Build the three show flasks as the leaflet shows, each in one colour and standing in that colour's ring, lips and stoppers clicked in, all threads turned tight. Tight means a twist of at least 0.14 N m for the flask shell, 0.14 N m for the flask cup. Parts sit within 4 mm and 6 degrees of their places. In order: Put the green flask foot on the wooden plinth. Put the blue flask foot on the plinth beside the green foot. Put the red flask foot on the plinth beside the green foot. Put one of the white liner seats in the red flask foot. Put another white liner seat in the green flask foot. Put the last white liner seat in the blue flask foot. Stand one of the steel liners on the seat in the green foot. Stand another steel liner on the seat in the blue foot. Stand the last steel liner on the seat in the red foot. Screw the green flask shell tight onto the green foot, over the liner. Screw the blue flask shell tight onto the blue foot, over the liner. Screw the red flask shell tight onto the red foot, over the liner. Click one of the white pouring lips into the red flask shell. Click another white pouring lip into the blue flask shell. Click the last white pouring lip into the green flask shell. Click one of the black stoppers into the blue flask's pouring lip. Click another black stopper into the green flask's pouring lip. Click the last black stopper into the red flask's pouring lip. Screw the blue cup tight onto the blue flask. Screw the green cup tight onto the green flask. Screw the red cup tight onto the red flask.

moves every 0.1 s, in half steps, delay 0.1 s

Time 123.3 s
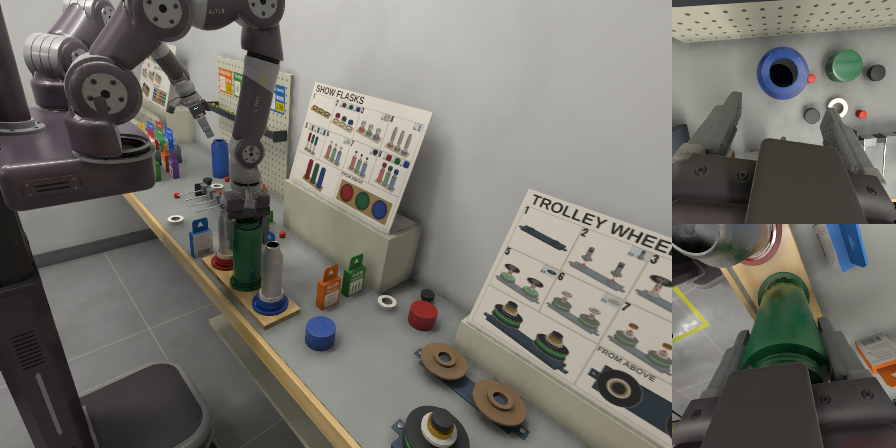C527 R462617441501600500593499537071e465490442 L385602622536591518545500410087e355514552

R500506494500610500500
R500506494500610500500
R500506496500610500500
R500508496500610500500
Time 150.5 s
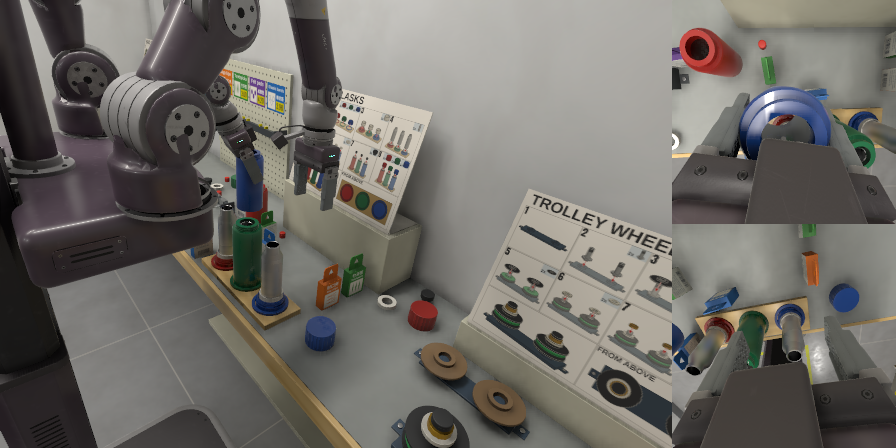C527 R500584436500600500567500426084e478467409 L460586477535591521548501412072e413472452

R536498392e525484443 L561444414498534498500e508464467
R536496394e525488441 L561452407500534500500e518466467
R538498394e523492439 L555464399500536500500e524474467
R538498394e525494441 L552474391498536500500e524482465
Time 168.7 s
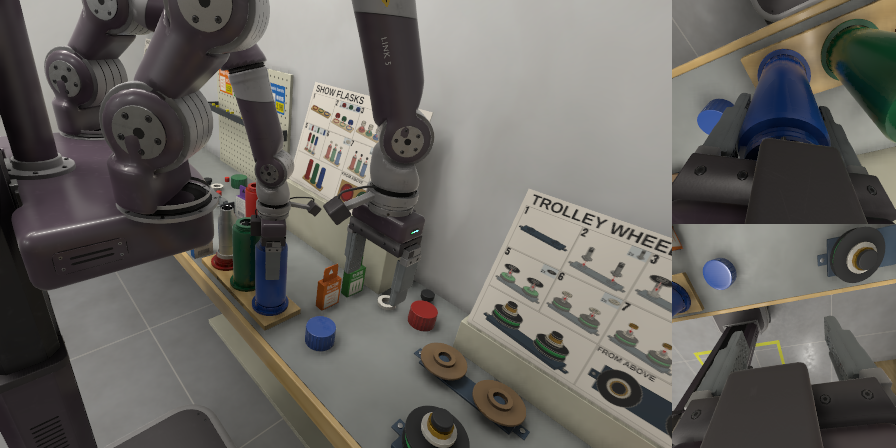C527 R527583365500600500567501426084e495464366 L480619421500600500474500596071e450499426

L498500500502384500500
L498498500502384500500
L496498500500386500500
L498498500500386498500
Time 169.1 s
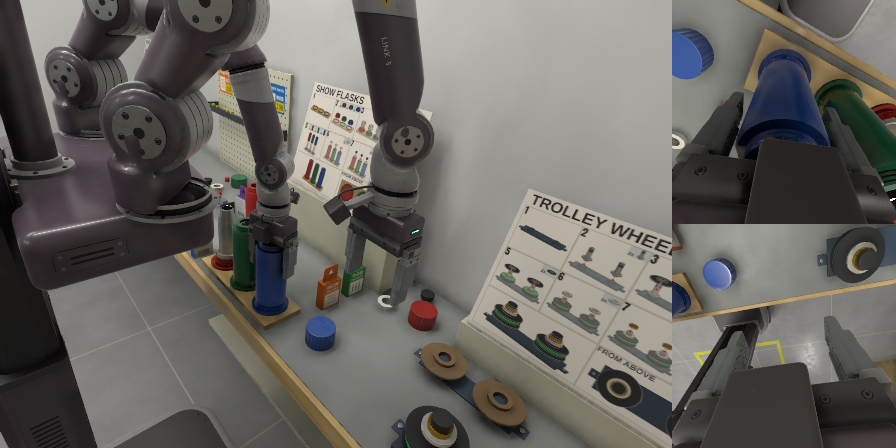C527 R527583365500600500567501426084e495464366 L480619421500600500411500545084e450499426

L498500500502386500500
L496500500502386500500
L496498500502386500500
L498498500500386500500
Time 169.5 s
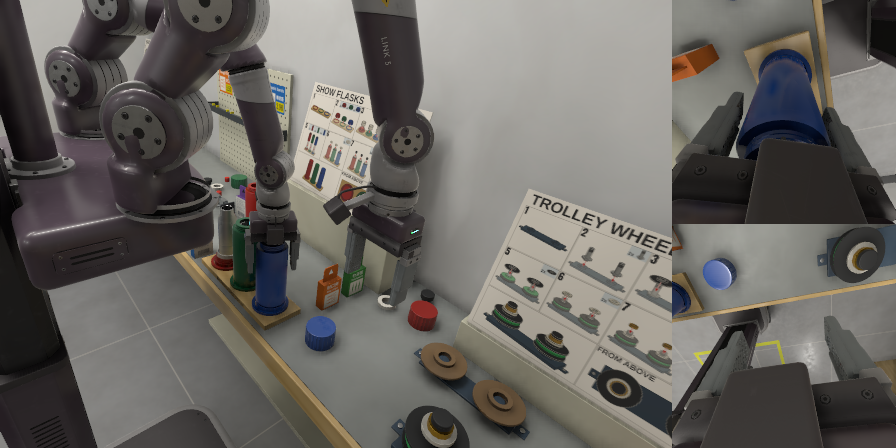C527 R527583365500600500567500426084e495464366 L480619421500600501407501464084e450499426

L498498500500386500500
L498500500500386500500
L498498500502388500500
L496498500502388500500
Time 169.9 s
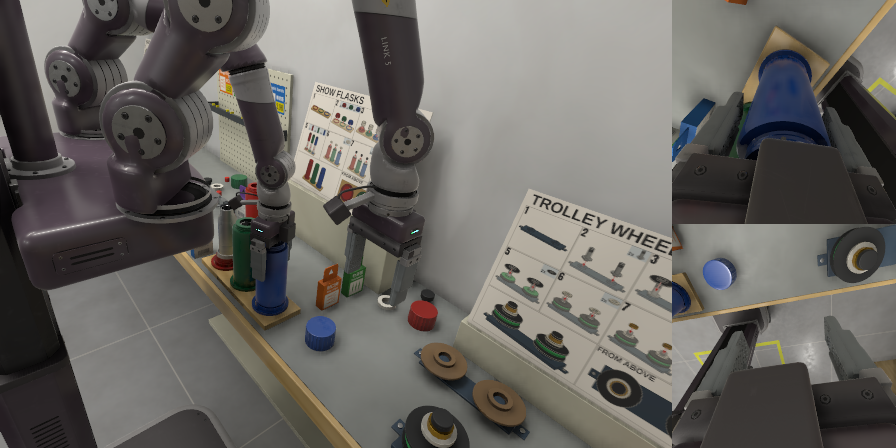C527 R527583365500600500567500426084e495464366 L480619421499600501464500407084e450499426

L496498500500386500500
L496500500500386500500
L498500500502386500500
L498498500502386500500
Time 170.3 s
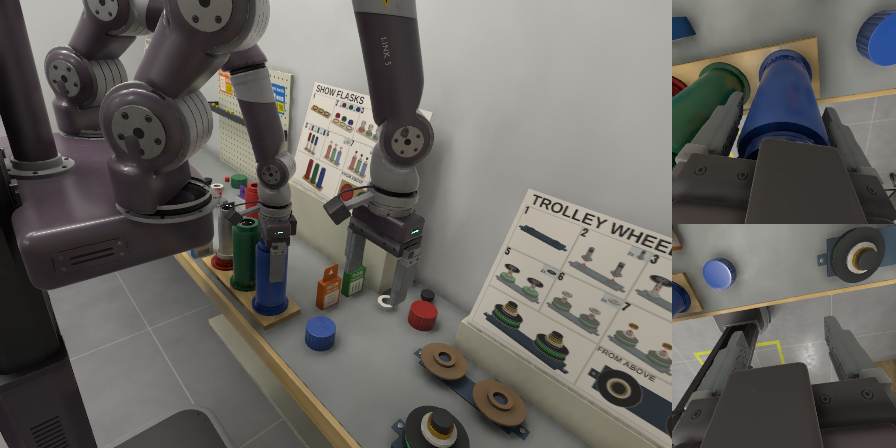C527 R527583365500600500567500426084e495464366 L480619421498600500545501411084e450499426

L496498500500388500500
L496498500500388498500
L496500500502386500500
L498498500502386500500
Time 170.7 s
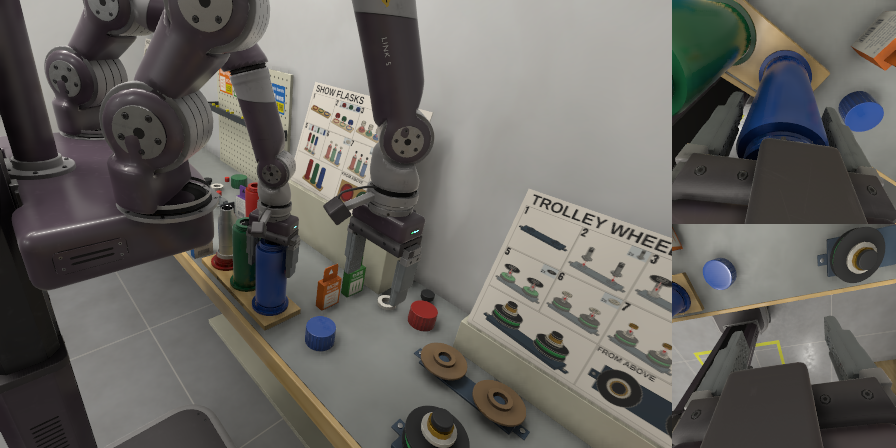C527 R527584365500600500567501426084e495464366 L479619421499600500596501472084e450499427

L498498498502386500500
L498498498502386498500
L498500500500386498500
L498498500500386500500
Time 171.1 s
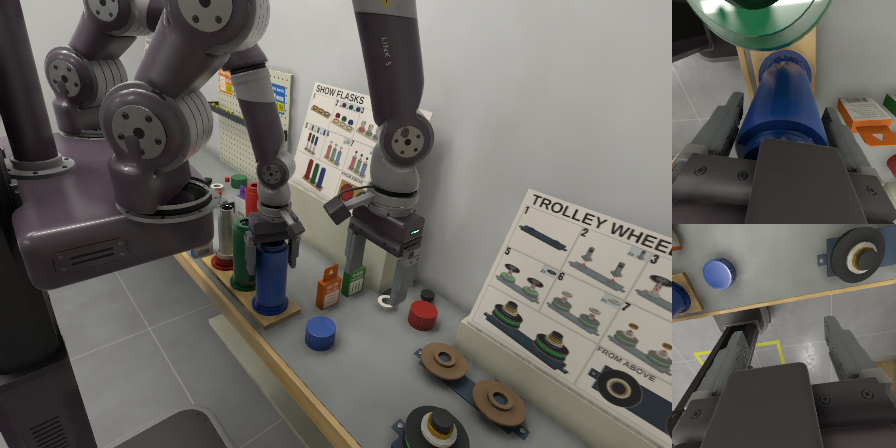C527 R527584365500600500567501426084e495464366 L480619421499600499585501553084e450499426

L498498500500394500500
L498498500502434500500
L498500500502474500500
hold
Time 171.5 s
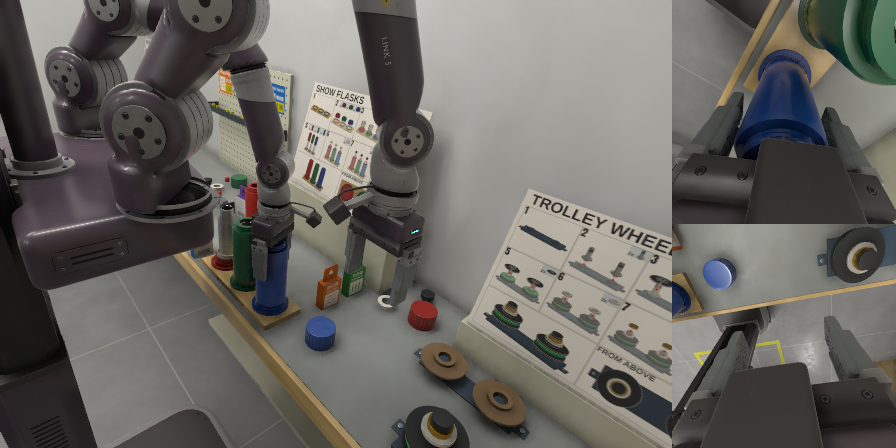C527 R527584365500600500567500426084e495464366 L480619421499600499539501592084e450499427

L496498500
L496498500500510498473
L498498500498546498500
L498498500498586500500
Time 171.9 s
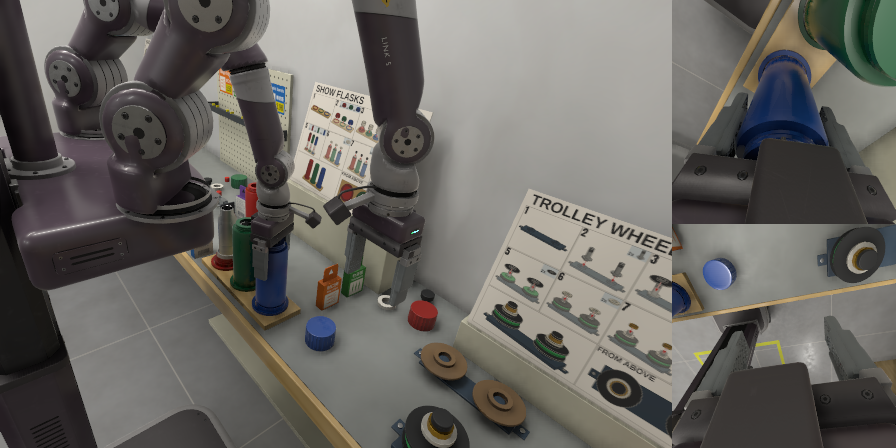C527 R527584365500600500567501426084e495464366 L480619421500600499544501590070e450499426

L498500500498606500500
L498506500498610500500
L496512500498612500500
L496516500498612500500
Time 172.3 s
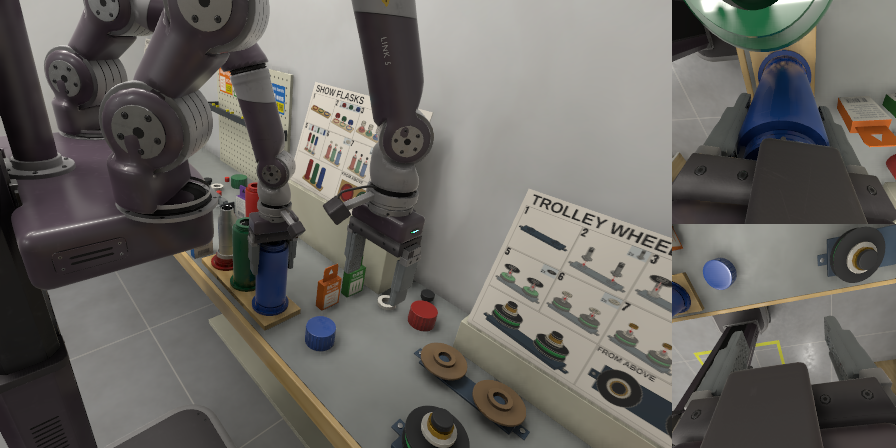C527 R527583365500600500567500426084e495464366 L480619421499600499594501535070e451499427

L496516500498610500500
L496518500498610502500
L496518502498610502500
L496518502498610502500
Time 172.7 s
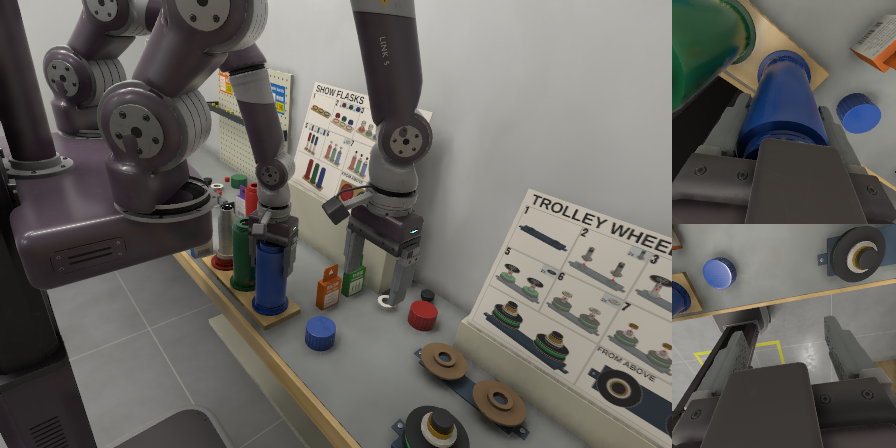C527 R526583364500600500567500426084e496464366 L480620421499600500590501456070e451500426

L496518502498610502500
L494518502498610502500
L494518502498610502500
L494520502500610502500
